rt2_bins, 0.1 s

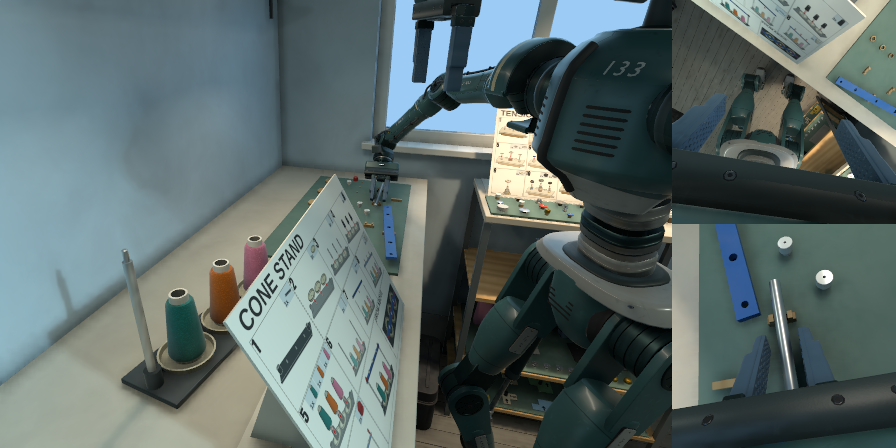R 245 -605 845, 24 65 -72, 93 -36 -1, 30. L 352 -9 1257, 0 0 -100, 0 -100 0, 110. Base. Camera 581 539 1295, -15 -89 -42, -99 16 3

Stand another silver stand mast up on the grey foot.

0 128 128 128 128 128 128 255 128 128 128 128 128 128 0 128 128 128
